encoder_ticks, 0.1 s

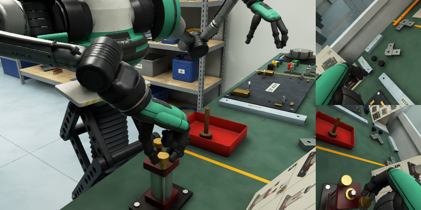R joints 111 60 -115 106 120 -48 -41, 461 -158 145, -1 0 -100, 29 96 0, 18, tips 14 29 124, 24 62 126, 6 61 126, -10 41 57, -22 41 51. L joints -14 52 60 130 74 -103 6, 315 447 258, 1 0 -100, -100 0 -1, 96, tips 15 12 123, 21 -106 124, 4 -106 125, -12 -107 122, -28 -104 102. Torso joints 319. Base. Camera 777 -443 435, -69 60 -40, 66 75 -2
3316,2732,736,3251,3415,1498,1581,18,14,29,124,24,62,126,6,61,126,-10,41,57,-22,41,51,1884,2642,2736,3530,2886,879,2115,96,15,12,123,21,-106,124,4,-106,125,-12,-107,122,-28,-104,102,319,0,0,2048

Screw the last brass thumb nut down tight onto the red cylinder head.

3396,2768,653,3363,3168,1599,2005,3,16,39,121,22,55,124,6,54,123,-11,42,56,-21,41,52,1883,2642,2736,3531,2886,879,2116,96,15,12,123,21,-106,124,4,-106,125,-12,-107,122,-28,-104,102,319,0,0,2048
